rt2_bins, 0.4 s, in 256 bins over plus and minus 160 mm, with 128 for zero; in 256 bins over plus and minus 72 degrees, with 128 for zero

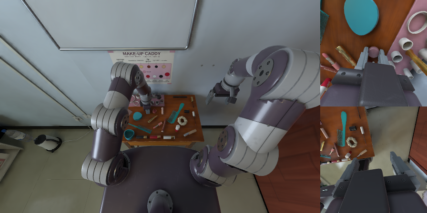R 377 -309 1027, 0 0 -100, 0 -100 0, 94. L 468 91 787, 0 0 -100, 99 10 0, 32. Base. Head 0 57. Camera 13 -1 1547, 54 0 -84, 0 -100 0

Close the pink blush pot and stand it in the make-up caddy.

0 128 128 128 128 128 128 0 125 94 157 128 128 128 195 128 128 128 128 128
